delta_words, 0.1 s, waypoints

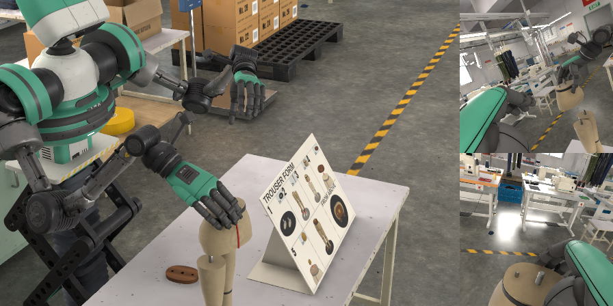R -34 702 1123, 45 88 14, 60 -19 -77, 60, tips 15 9 124, 20 83 125, 4 84 125, -12 84 122, -27 81 109. L -3 641 1473, -18 78 -60, -27 55 79, 96, tips 15 12 123, 21 -106 124, 4 -106 125, -13 -107 122, -28 -104 102. Base. Camera 1103, -2 45 89, 100 3 0

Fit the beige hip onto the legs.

R left 11 away 14 ccw 10 close 15t501531494i500483498m500492499r501495500l500501500 L left 1 up 1 tipaway 0t500500500 B500500500
